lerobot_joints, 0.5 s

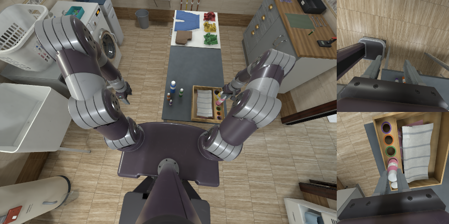R joints 26 39 33 79 0 28 -25, 440 -370 976, -1 0 -100, 0 100 0, 24. L joints 23 14 32 118 -1 16 -113, 325 302 1052, 0 0 -100, 100 -1 0, 60. Torso joints 862. Base. Camera -2 5 1712, 36 3 -93, 9 -100 0
{"right_j1.pos": 25.5, "right_j2.pos": 39.1, "right_j3.pos": 33.5, "right_j4.pos": 79.2, "right_j5.pos": -0.2, "right_j6.pos": 28.4, "right_j7.pos": -25.4, "right_grip.pos": 25, "left_j1.pos": 23.1, "left_j2.pos": 13.8, "left_j3.pos": 31.9, "left_j4.pos": 117.7, "left_j5.pos": -0.6, "left_j6.pos": 16.3, "left_j7.pos": -112.9, "left_grip.pos": 64, "t1.pos": 862.0, "forward.pos": 0.0, "left.pos": 0.0, "turn_left.pos": 0.0}

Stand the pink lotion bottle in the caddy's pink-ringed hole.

{"right_j1.pos": 25.5, "right_j2.pos": 41.1, "right_j3.pos": 33.9, "right_j4.pos": 78.1, "right_j5.pos": -0.2, "right_j6.pos": 27.1, "right_j7.pos": -25.4, "right_grip.pos": 23, "left_j1.pos": 23.1, "left_j2.pos": 13.8, "left_j3.pos": 31.9, "left_j4.pos": 117.7, "left_j5.pos": -0.6, "left_j6.pos": 16.3, "left_j7.pos": -112.9, "left_grip.pos": 64, "t1.pos": 862.0, "forward.pos": 0.0, "left.pos": 0.2, "turn_left.pos": 0.0}
